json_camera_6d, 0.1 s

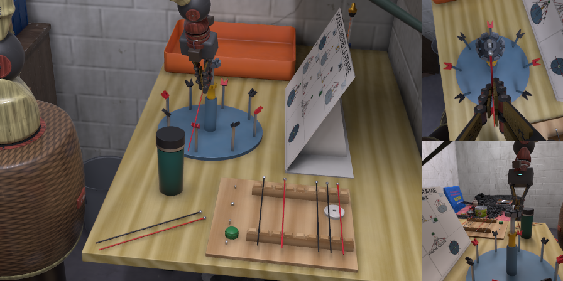R -20 -160 1743, 8 63 77, 96 17 -24, 1. Camera 1831, 2 -85 -52
{"arm": {"position": [-0.020, -0.160, 1.743], "rotation": [0.283, -0.758, 0.588, 0.956, 0.173, -0.237], "gripper": 0.001}}

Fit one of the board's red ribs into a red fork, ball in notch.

{"arm": {"position": [-0.020, -0.153, 1.749], "rotation": [0.283, -0.758, 0.588, 0.956, 0.173, -0.238], "gripper": 0.000}}
